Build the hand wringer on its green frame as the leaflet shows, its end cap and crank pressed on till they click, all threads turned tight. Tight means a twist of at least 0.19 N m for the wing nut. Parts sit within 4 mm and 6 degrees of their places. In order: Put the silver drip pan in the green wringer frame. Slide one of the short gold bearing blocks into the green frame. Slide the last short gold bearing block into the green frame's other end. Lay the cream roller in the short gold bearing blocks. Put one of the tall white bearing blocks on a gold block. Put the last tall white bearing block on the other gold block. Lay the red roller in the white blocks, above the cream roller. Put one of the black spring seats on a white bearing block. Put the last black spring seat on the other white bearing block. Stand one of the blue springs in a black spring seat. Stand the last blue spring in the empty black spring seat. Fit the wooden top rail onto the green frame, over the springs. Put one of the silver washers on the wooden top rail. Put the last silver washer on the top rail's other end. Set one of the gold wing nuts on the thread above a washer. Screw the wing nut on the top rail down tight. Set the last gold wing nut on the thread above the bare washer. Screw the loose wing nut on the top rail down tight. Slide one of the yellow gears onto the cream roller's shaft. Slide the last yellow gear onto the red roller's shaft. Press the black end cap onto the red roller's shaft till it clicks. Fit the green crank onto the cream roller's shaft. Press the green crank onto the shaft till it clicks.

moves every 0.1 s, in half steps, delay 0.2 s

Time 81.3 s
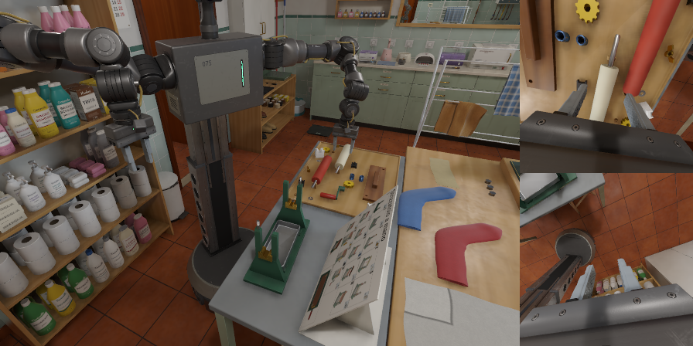C534 R415598412500600499443499418042e355518414 L594666550501600500410501543067e595560599

hold
hold
L511504523500500502500
L523510549
L532518572
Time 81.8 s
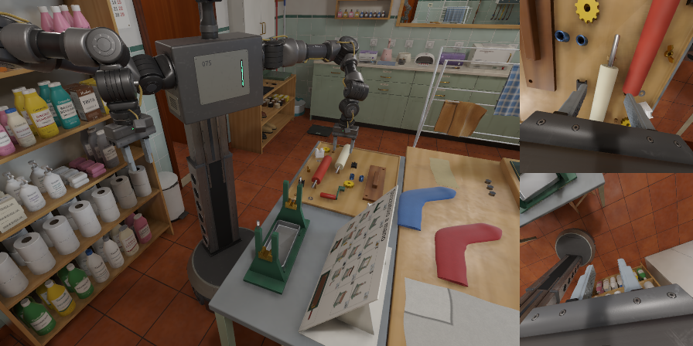C534 R415598412500600499443499418042e355518414 L595666550500600500410501543067e594560600

R500498502 L534526576
L527546561
L518564534
L509572513502500500500
L502568502
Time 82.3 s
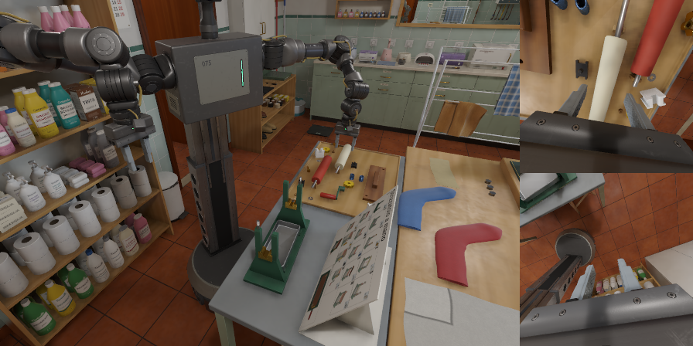C534 R415597413500600499443499418042e354518414 L601673565499600499410500543067e591561607

L498554500e509530473
L498540500e506522483
L500520502
hold
hold
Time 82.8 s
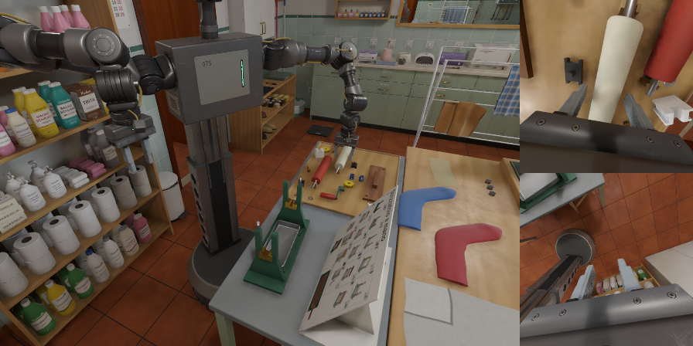C534 R415598412500600499443500418042e354518414 L602687566499600501410499543067e594567600

L498498500500500500460
L498500500500500500460
L500500500500500500460
L500500500500500500460
L500500502500500500460
